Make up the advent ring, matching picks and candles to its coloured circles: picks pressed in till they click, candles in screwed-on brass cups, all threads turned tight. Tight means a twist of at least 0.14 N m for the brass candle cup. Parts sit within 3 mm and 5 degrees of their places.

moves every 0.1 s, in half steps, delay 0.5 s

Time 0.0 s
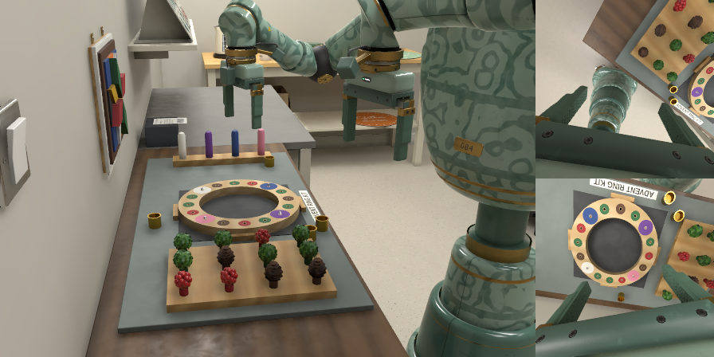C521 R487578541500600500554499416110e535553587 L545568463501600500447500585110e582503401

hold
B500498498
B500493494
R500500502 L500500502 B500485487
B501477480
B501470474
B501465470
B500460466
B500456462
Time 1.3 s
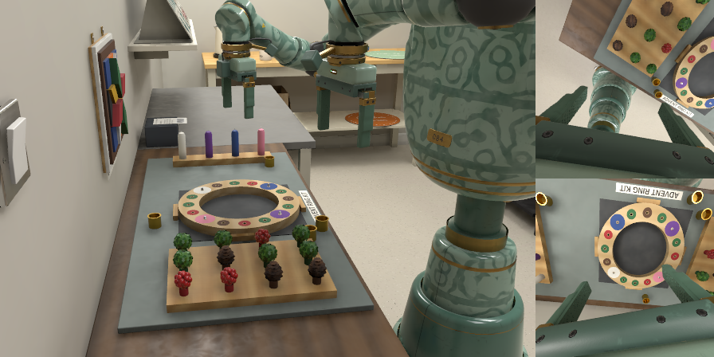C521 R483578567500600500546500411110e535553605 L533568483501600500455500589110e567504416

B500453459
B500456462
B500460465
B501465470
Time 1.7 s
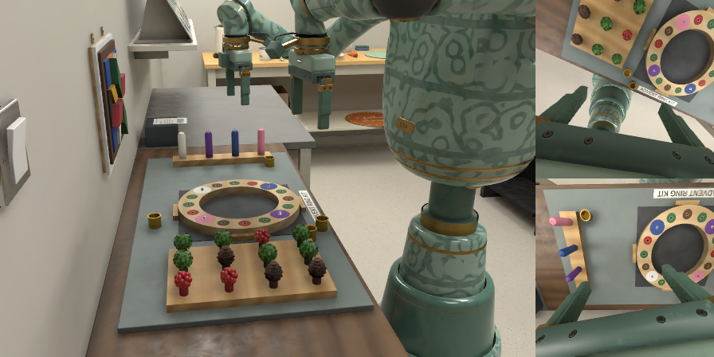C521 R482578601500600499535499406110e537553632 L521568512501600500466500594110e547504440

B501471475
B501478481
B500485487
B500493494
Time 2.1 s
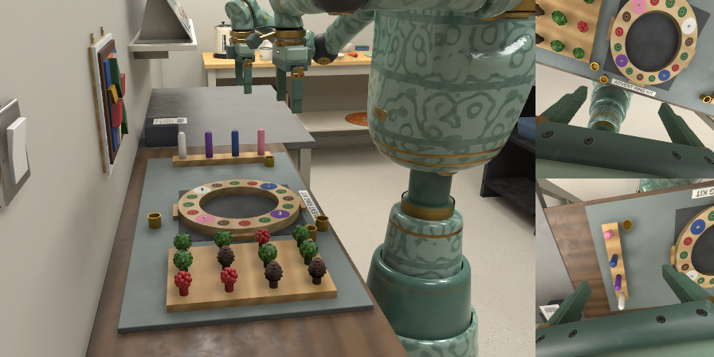C521 R484578635500600499523499403110e544553659 L513568541501600500478500597110e529503467

hold
hold
hold
hold
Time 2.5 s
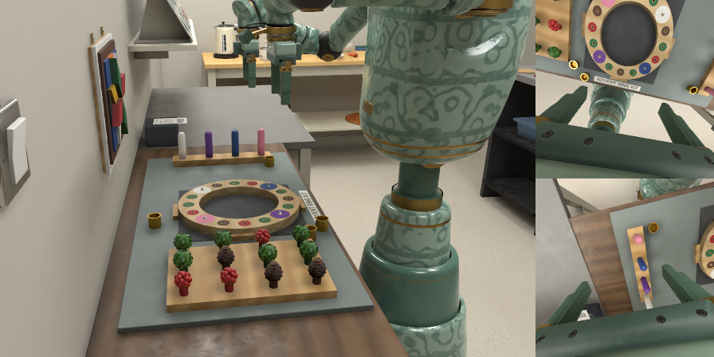C521 R487578654500600499516499401110e549553676 L509568559501600500485500599110e520503486

hold
hold
hold
hold
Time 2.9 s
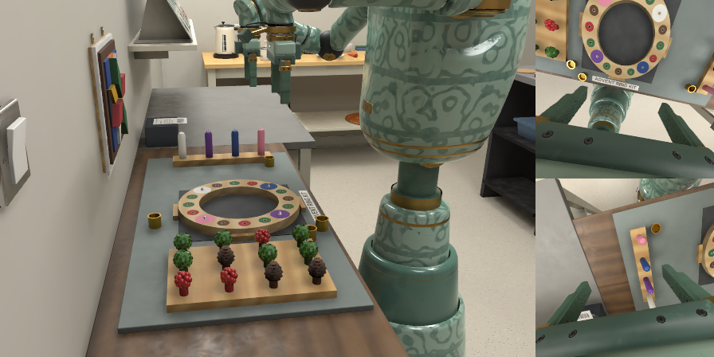C521 R488578654500600499516499401110e550553678 L509568559501600500485500599110e519503488

R500502502502498500500
R497506505505496503500
R492510507511494504500
R488512510517492506500
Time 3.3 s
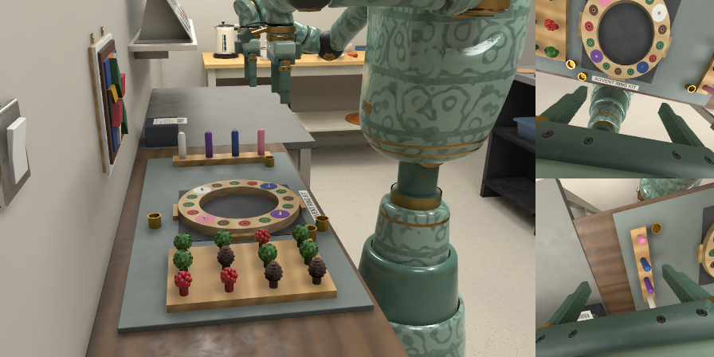C521 R488578655500600499516499401110e550553678 L509568560501600500485500599110e519503488

R483514513523488509500
R479518514526484512500
R472518515532480513500
R468512516538476514500
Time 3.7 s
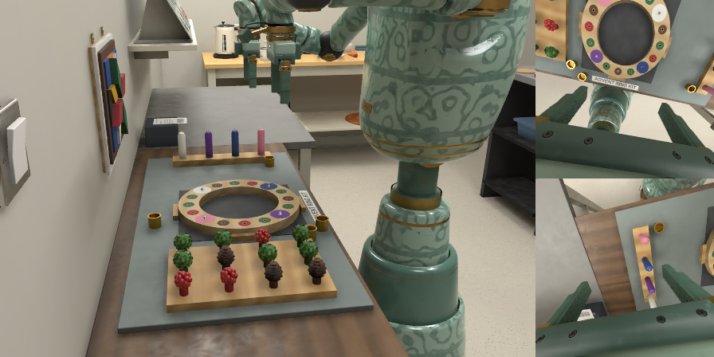C521 R487579656499600502518503402110e550553678 L509568560501600500485500599110e519503488

R463506513544472515500e498520479
R458498507547468518500
R453488498553464521500
R448474485556460524500e501524474
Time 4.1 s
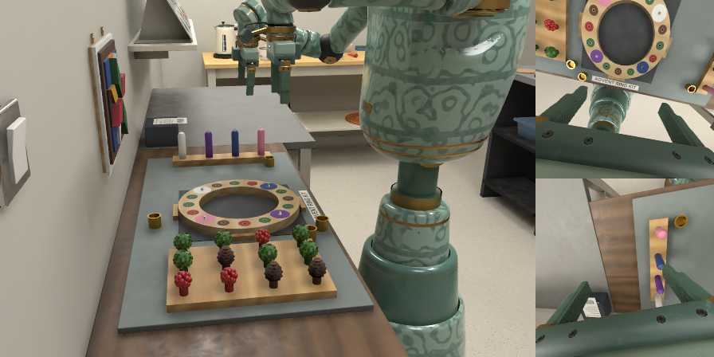C521 R483583658491598519526521406110e550555676 L509568560501600500485500599110e519503488

R445458468562456525500e501528467
R447442450566452528500e503526468
R453426431569452531500e503524468
R461410422575456534500e502522470
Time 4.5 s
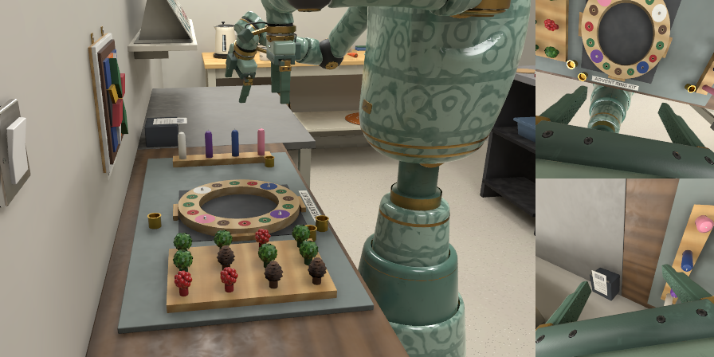C521 R474584661472584546541554426110e549559672 L509568560501600500485500599110e519503488

R471394426578464535500e499514477
R480382441582476538500e495506487
R488374459585488541500e490498498
R498370471591500542500e488490508
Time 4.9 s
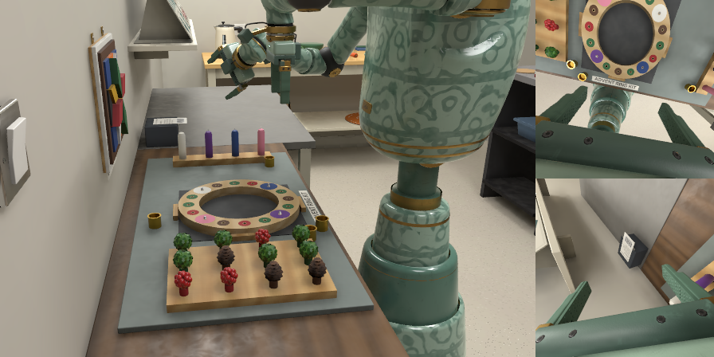C521 R463574652440549563544586475110e549563665 L509568560501600500485500599110e519503488

R509372469595510543500
R520384453599516543500
R529402432603518544500
R535426411605520543500
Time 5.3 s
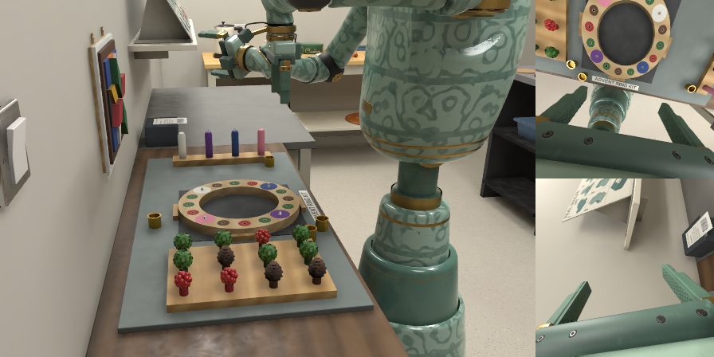C521 R457550638420492559519591537110e548567660 L509568560501600500485500599110e519503488

R539456394607524543500e487482514
R537490383609526544500e487484512
R531528380609528544500e486480516
R524564385611528546500e484476517
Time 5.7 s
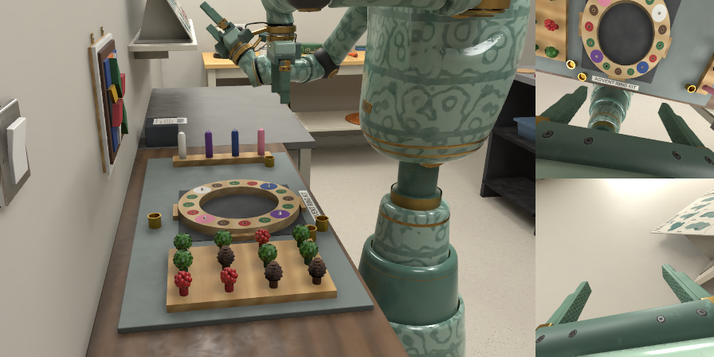C521 R460525629436433537501547588110e545564662 L509568560501600500485500599110e519503488

R518592394610526550500e482474517
R520608406605518553500e480472516
R528610414597506555500e479470514
R541602421588494555500e475466513
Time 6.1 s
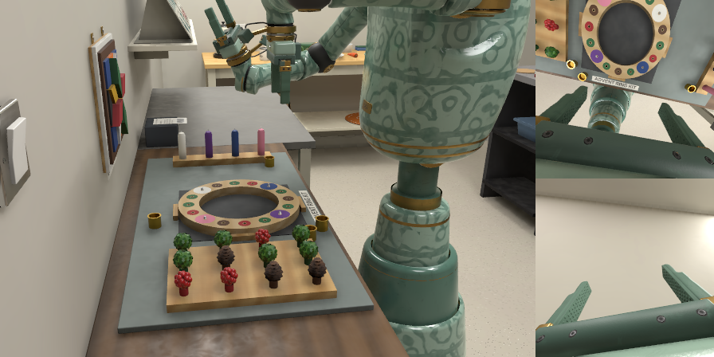C521 R467518606464409479516472595110e542560665 L509568560501600500485500599110e519504488

R554592430580486556500e471462512
R557584445574480558500e469460510
R549582461569478560500e470460508
R535582481565480559500e472458508
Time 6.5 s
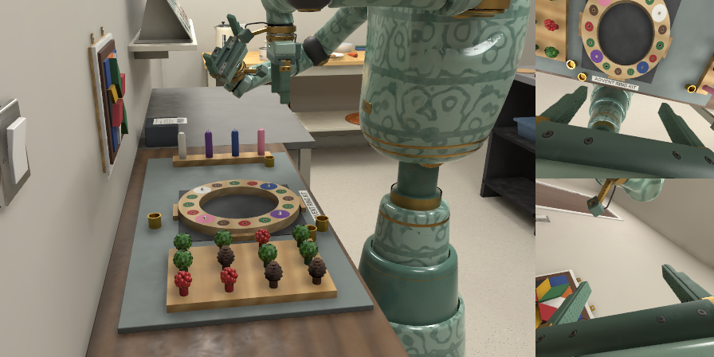C521 R472538583486440421549427547110e538556668 L509568560501600500485500599110e519504488

R516578499561484560500e474458509
R501572513557486561500e478460510
R487562522552486562500e480462508
R476550528548488561500e480462506
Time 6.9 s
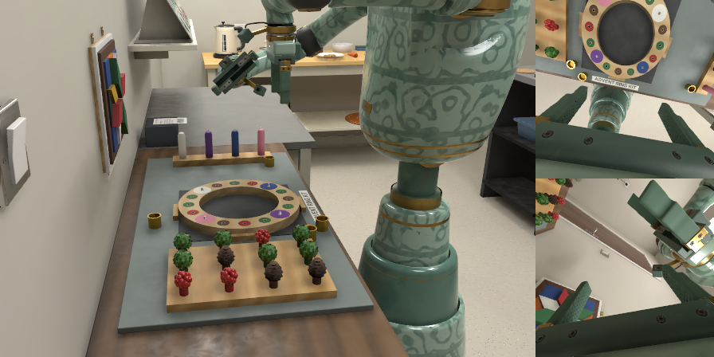C521 R484558569511491401577438514110e533549670 L509568560501600500485500599110e519503488

R468538534545488557500
R469528540546488544500
R475522550549490529500
R483516560551496509500
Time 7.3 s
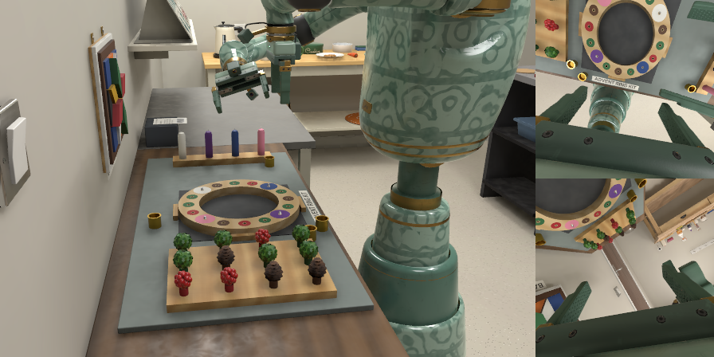C521 R486575569514540409597475504110e528541671 L509568560501600500485500599110e519504488

R490510565548504494500e476446497
R494504568545510489500e478444497
R493496570543514489500
R492492568541518490500
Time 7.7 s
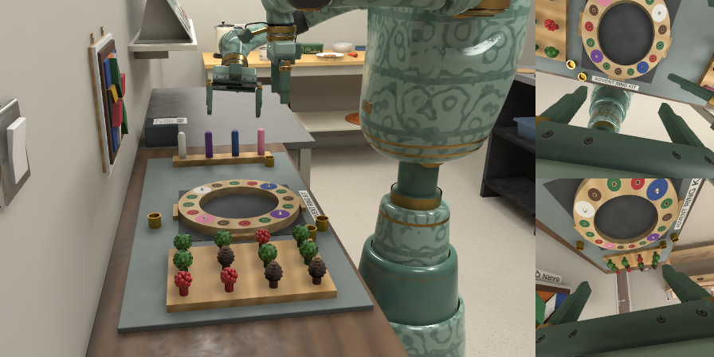C521 R480583577501571429599510511110e524532673 L509568560501600500485500599110e519503488

R490488565538518494500
R492486560534518495500e491462496
R493484554529518496500e489462494
R494482546525516497500
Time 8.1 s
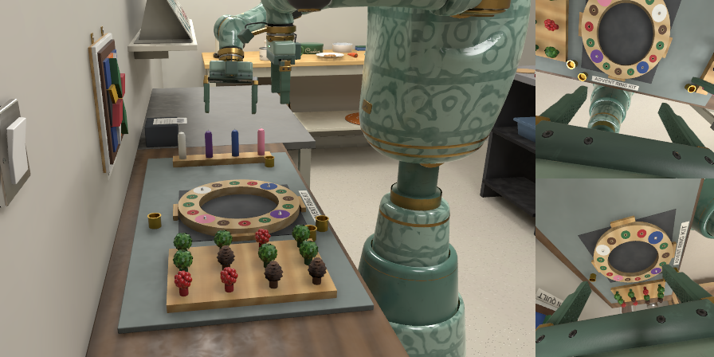C521 R477585591501591458599504510110e519521672 L509568560501600500485500599110e519503488

R496484540521514498500
R495486532516512499500
R497490524512510501500
R499492516508506500500
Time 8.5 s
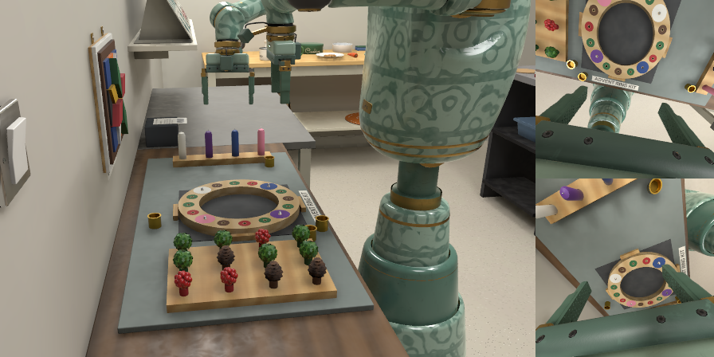C521 R475582605501599483600499497110e517513672 L509568560501600500485500599110e519503488

R500496508
R500498502502500500500
hold
hold
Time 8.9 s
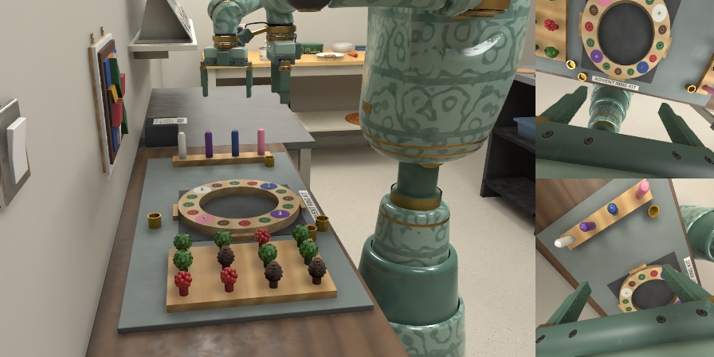C521 R473579613500600497599499486110e516508672 L509568560501600500485500599110e519504488

hold
L495500474500500500460
L491500445500500500460
L486498419500500500460
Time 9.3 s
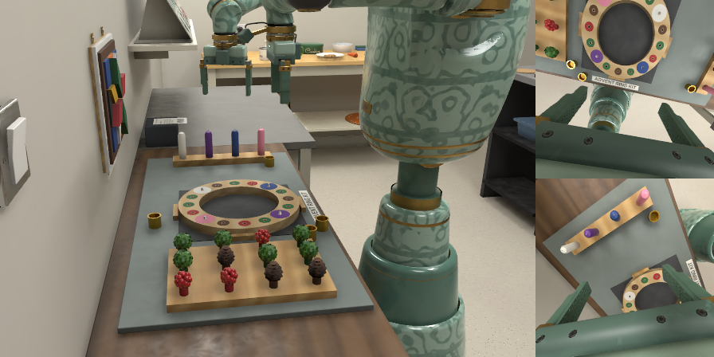C521 R473578615500600500599500485110e516507672 L509568560501600500485500599110e519504488

R502498498 L485498407500500500474
L484500403
L484500403500502500500e539512420
L483500405
L482500402
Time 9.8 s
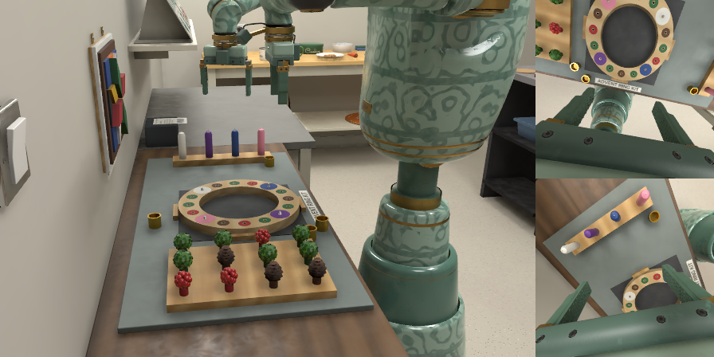C521 R473578615500600500599500485110e516507672 L508568554501600500485500599074e520504483

L484498403
L483498405
L483500405
L484500403
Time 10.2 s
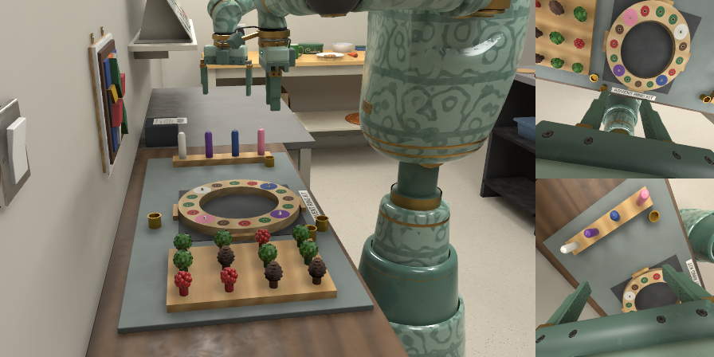C521 R473578615500600500599500485110e516507672 L504568534501600501486499599048e527505465

L482498402
L483498406
L487500424500502500500
L491500445
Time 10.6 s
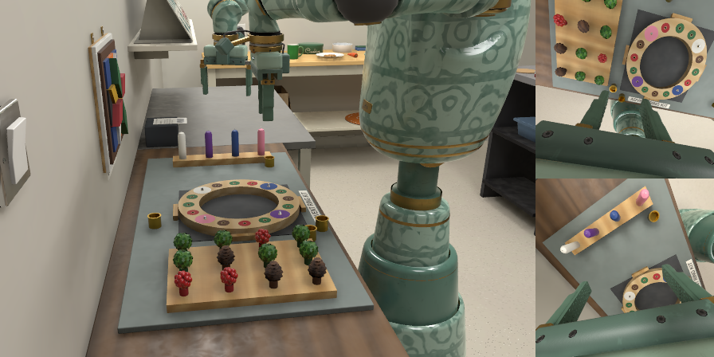C521 R473578615500600500599500485110e516507672 L500568513501600501486499599048e538506450

L494498472
L498498491
hold
hold
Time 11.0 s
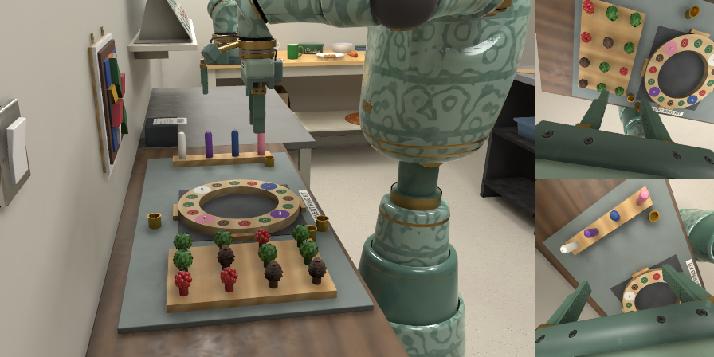C521 R473578615500600500599500485110e516507672 L496568492501600501486499599048e548507441

hold
hold
hold
L502498502
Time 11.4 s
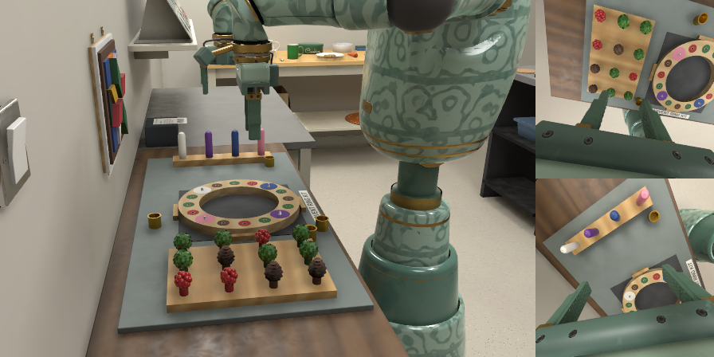C521 R473578615500600500599500485110e516507672 L495568484501600501487499599048e551507438

hold
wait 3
R500498500 Le500508500
Re500502502 L500498500e498510500
Re499506504 Le498510498
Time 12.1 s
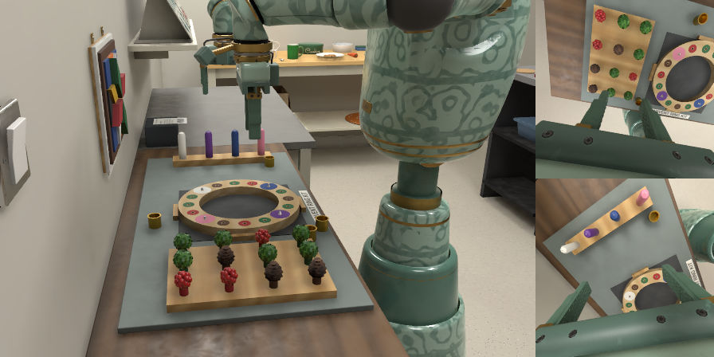C521 R473578615500600500599500485110e516507672 L495568485501600501487499599048e551507438

R502498500e499510504 Le498510498
Re499512504 L502496500e498512498
Re499516504 Le498514498
Re499518504 Le496516497
Re499520506 Le496516497
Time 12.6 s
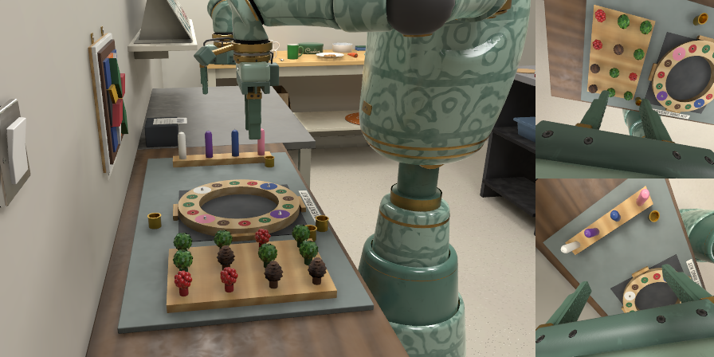C521 R473578615500600500599500485110e516507672 L495568485501600501487499599048e551508438

R500498500e499524506 Le496520497
Re499520504 Le497518495
Re497520504 Le496518497
R502498498e497522504 L502500500e496518497
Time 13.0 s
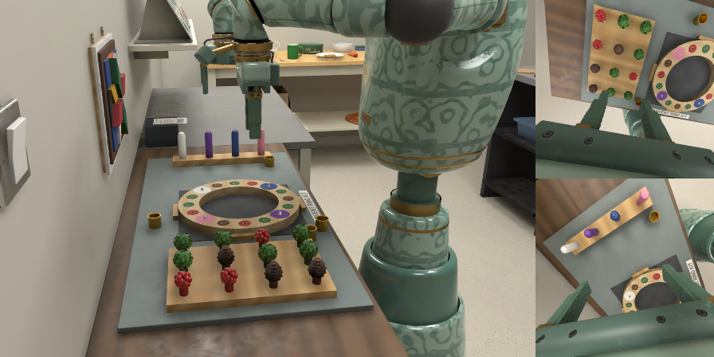C521 R473578615500600500599500485110e516510673 L495568485501600501487499599048e551511438

Re497520504 Le496516497
Re497524504 Le495518497
Re497526504 Le495522497
Re497524504 Le495518497
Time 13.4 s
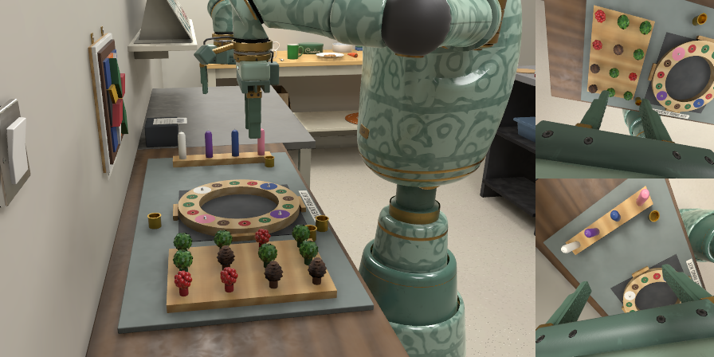C521 R473578615500600500599500485110e516515674 L495568485501600501487499599048e550515437

R502500500e497524504 L502500500e494518499
R502502500e495524503 Le494518499
Re494524501 Le494518499
Re496520501 Le494516499
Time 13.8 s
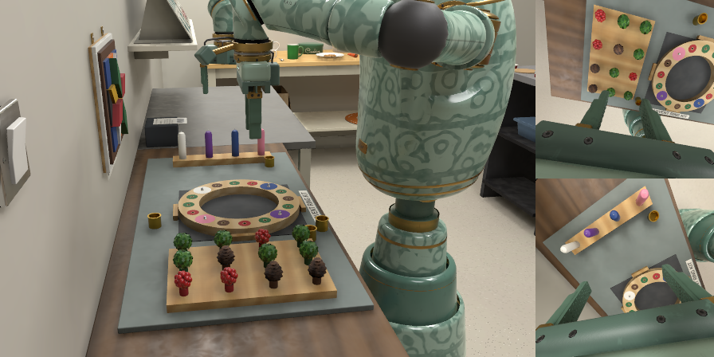C521 R473578615500600500599500485110e515520675 L495568485501600501487499599048e549519436

Re498514502 Le496510499
R502500500e498510502 L502500502e496508499
hold
L500502500
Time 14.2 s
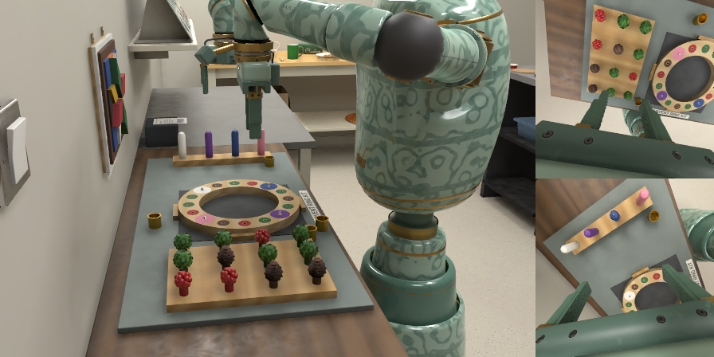C521 R473578615500600500599500484110e514525675 L495568485501600501487499599048e548523436

hold
hold
R511516504498452500460 L501524486
R521530508494406499460 L498548471
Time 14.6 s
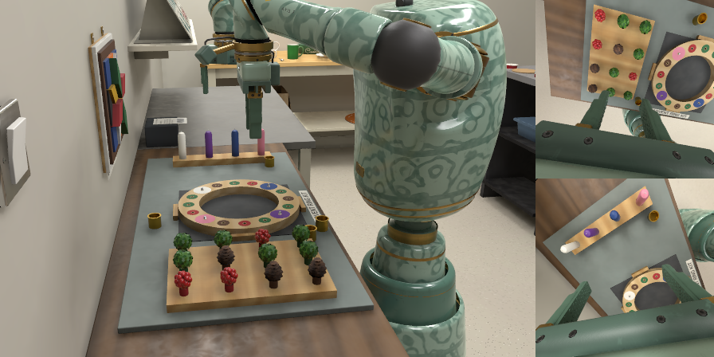C521 R473578615500600500599500485110e514528675 L495568485501600501487499599048e547526436

R530542511492388498460 L497568458
R538548514494386499471 L496578450
R541552517495386497500 L497584446498502502500
R539552517495386495500 L497584448
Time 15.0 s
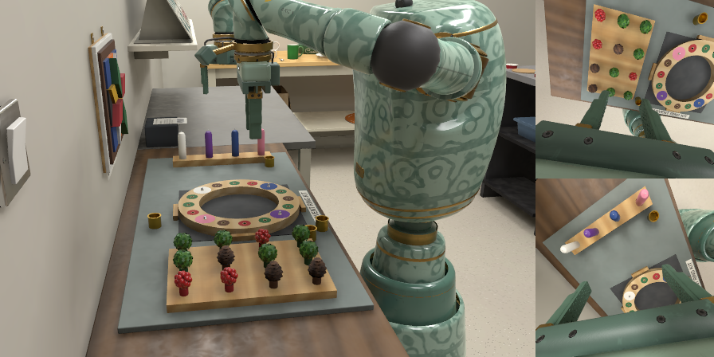C521 R474578615500600500599500489110e514529675 L495568484501600501487499599048e547526436

R539554518497386493500e514506513 L495584448
R539554520499386494500 L497580448
R539550520499388494500 L498566459500502500500
R539552520501386494500 L498546471
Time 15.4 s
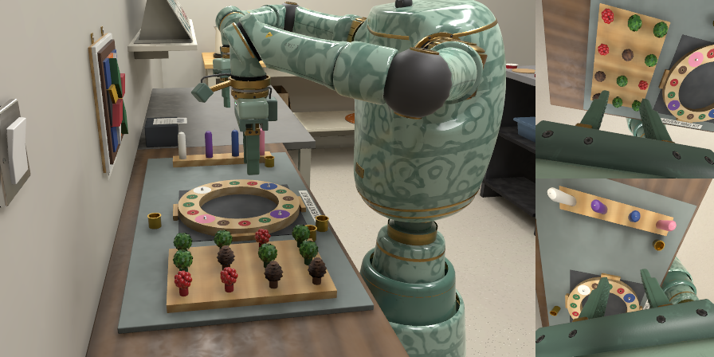C521 R480588618503600496575500566048e518532680 L494584475501600501487499599048e551534432

R539554520501386494500 L499524485
R537552520503386495500e496500497
R534552522505386495500
R533552519507386497500 L500498500
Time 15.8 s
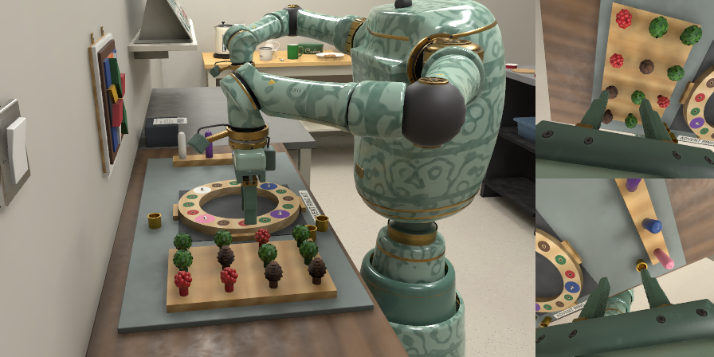C521 R489600622510599501500500600048e521534683 L493602464501600500488500599048e556544429

R529550518507388497500e498514500
R521546515507396497500e500516502
R512542509504434499500
R506534501
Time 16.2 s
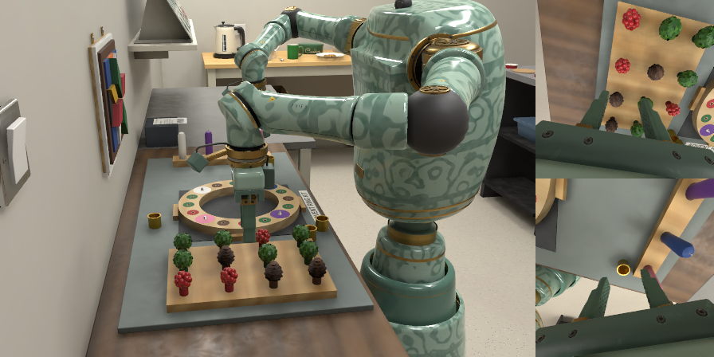C521 R497611627510599512424500565048e521536683 L493606461501600500489500599048e557547429

R502520500
hold
R500500500500500500500
hold
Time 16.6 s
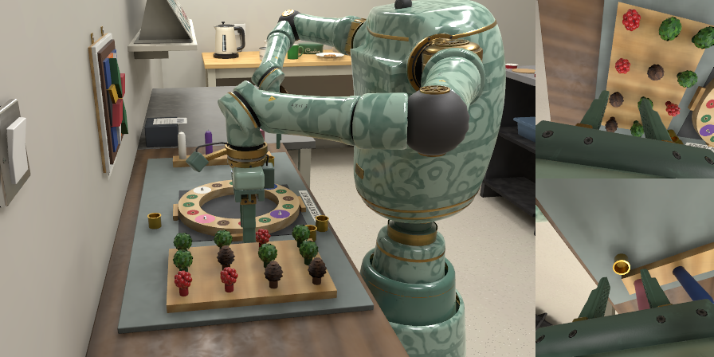C521 R502622630499598520400500493048e520538683 L492606461501600500489500599048e557547429

R502502500
R502516500
R504530501498502500500
R502532500
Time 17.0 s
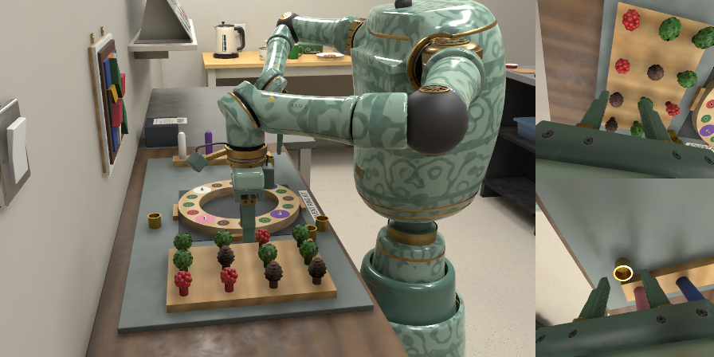C521 R502626630498598520401500489048e519540682 L492606461501600500489500599048e557546429

R502526500
R502514500
R502504500
hold
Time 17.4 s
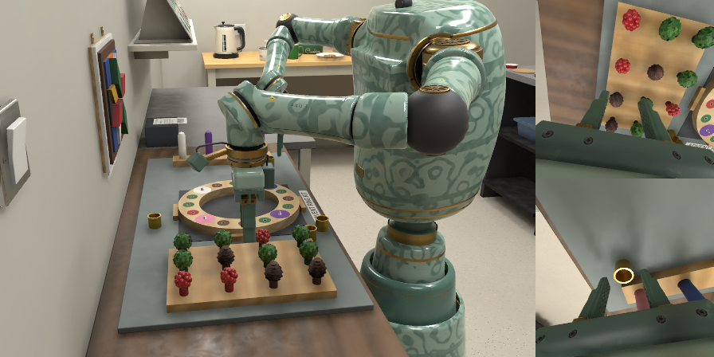C521 R502628630498598520401501488048e519541682 L493606461501600500489500599048e557546429

hold
R500500500500500500460
R500500500500500500460
R500498500500500500460
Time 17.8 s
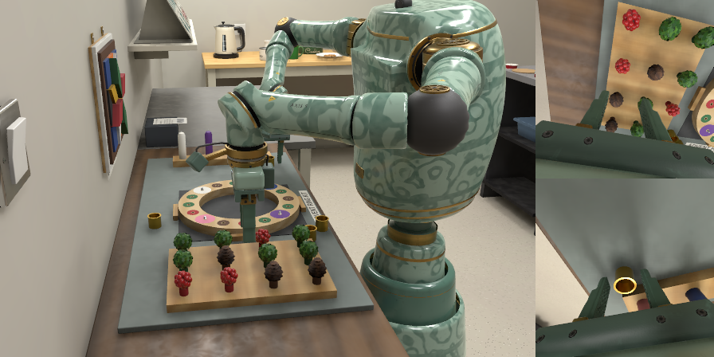C521 R503633630498598520401501489048e518543681 L493606461501600500489500599048e557546429

R502498500500500500490
R502486500500500500490
R500464500500500500490
R499450477
R499452438
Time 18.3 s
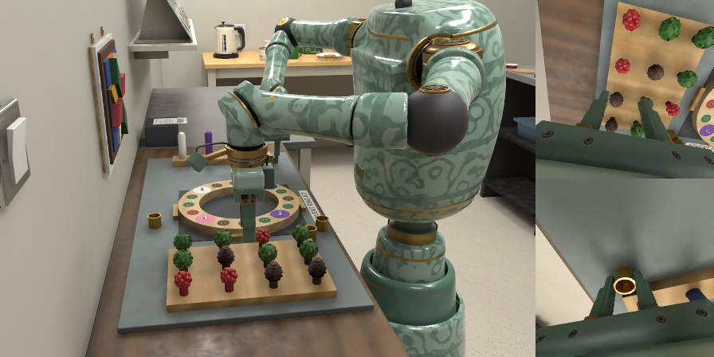C521 R503633630498598520401501489029e518544681 L493606461501600500489500599048e557546429

R499464408
R500476396
R500484394
R498488391
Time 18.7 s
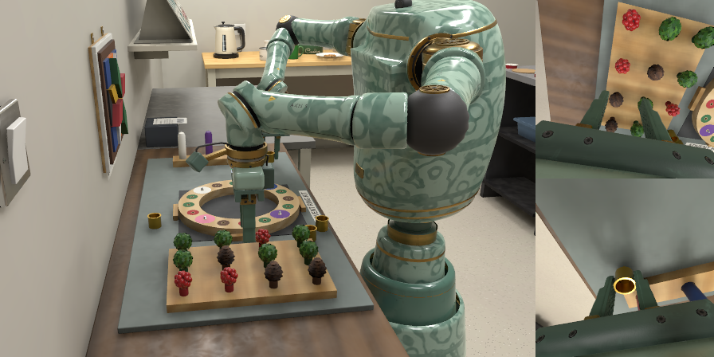C521 R503628630498598519401501489029e519542682 L493606461501600500489500599048e557546429

R498490391
R498490391
R500494396
R500500404
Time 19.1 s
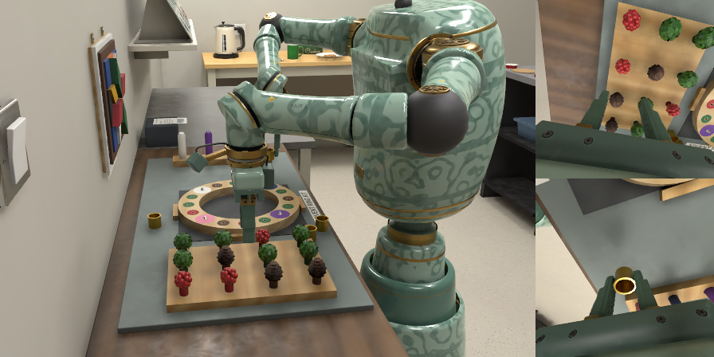C521 R502621610498598520401501489029e506539669 L492606461501600500489500599048e557546429

R501510429
R499522467
R499522494
R500512502500502500500
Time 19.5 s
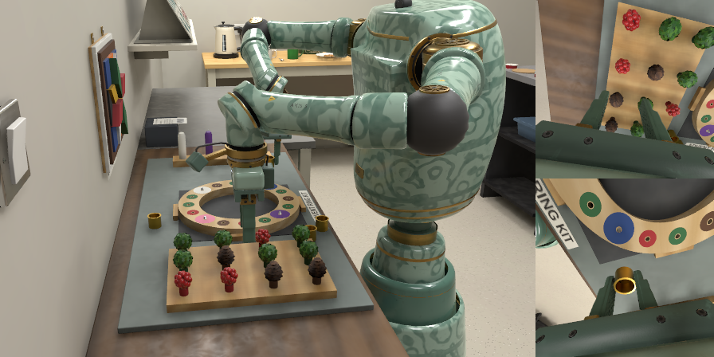C521 R502619587498598520401501489029e494541647 L492606461501600500489500599048e557546429

hold
hold
hold
R500506502
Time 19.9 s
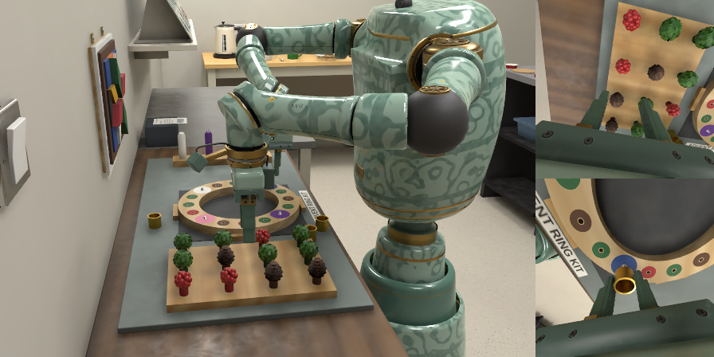C521 R502622575498598520401501489029e491544632 L492606461501600500489500599048e557546429

R500514500500500502500
R500516500
R502514500500508500500
R502510500500550500500
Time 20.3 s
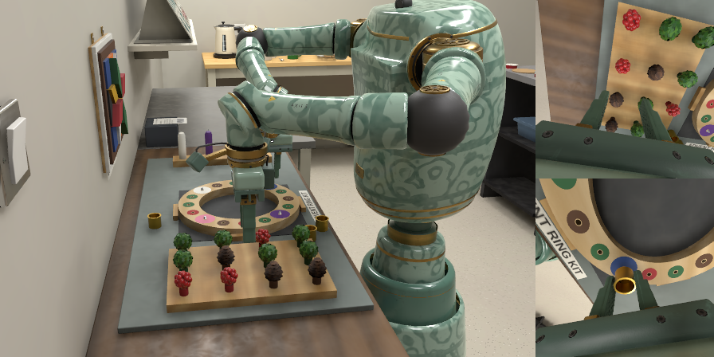C521 R502623575499598520401501490029e491545631 L493606461501600500489500599048e557546429

R502504500500594500500
R502504500500614500500
R502504500500618500500
R502504500500618500500
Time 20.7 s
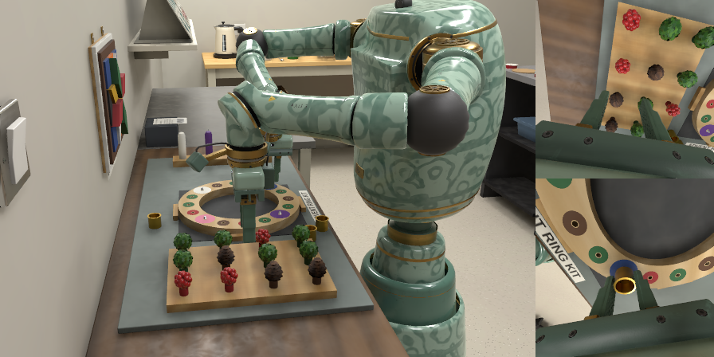C521 R502626575498598520400500491029e491547631 L493606461501600500489500599048e557546429

R500504500500618500500
R500504500500618500500
R500504500500610500500
R500504502500570500500
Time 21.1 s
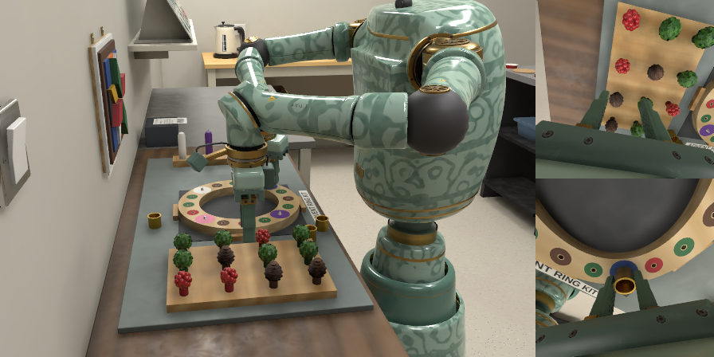C521 R502627575511598517416500555029e492553635 L493606461501600500489500599048e557546429

hold
hold
hold
R500504502500502500511
